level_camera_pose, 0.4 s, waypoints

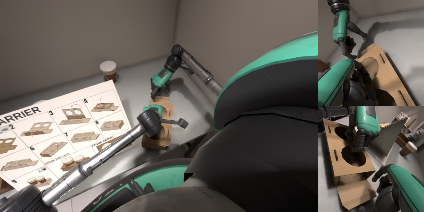R 21 544 432, -4 99 -10, -79 -10 -61, 42, tips 20 8 119, 15 87 120, 7 44 74, -10 40 66, -21 39 59. L 7 545 278, 1 100 0, -7 0 -100, 6, tips 17 -31 106, 18 -60 107, 6 -43 69, -10 -41 62, -22 -40 56. Base. Head -36 54. Camera 593, 2 83 56, 100 -3 0
R505636358496599490421490439042t500500500i500500500m500500500r500500500l500500500 L502636320501600500493500400006t500500500i500500500m500500500r500500500l500500500 B500500500 E500500

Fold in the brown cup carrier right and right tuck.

R506637359495598479412486454047t495496505i500502504 L502637320501600499493499400003t502499499i500504499l501500499
